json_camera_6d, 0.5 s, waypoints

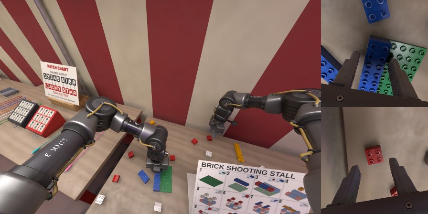R 358 179 739, -1 76 65, -9 65 -76, 46. L -15 352 603, 0 76 65, 100 4 -5, 46. Base. Head -6 40. Camera 688, 0 -76 -65
{"right": {"position": [0.358, 0.179, 0.739], "rotation": [0.996, 0.063, -0.062, -0.088, 0.647, -0.757], "gripper": 0.046}, "left": {"position": [-0.015, 0.352, 0.603], "rotation": [0.066, -0.648, 0.759, 0.998, 0.043, -0.050], "gripper": 0.046}, "base": [0.000, 0.000, 0.000], "head": [-0.100, 0.701]}

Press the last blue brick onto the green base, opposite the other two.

{"right": {"position": [0.358, 0.179, 0.739], "rotation": [0.996, 0.063, -0.062, -0.088, 0.647, -0.757], "gripper": 0.047}, "left": {"position": [-0.055, 0.326, 0.561], "rotation": [-0.383, -0.594, 0.708, 0.924, -0.248, 0.292], "gripper": 0.046}, "base": [0.000, 0.000, 0.000], "head": [-0.100, 0.701]}
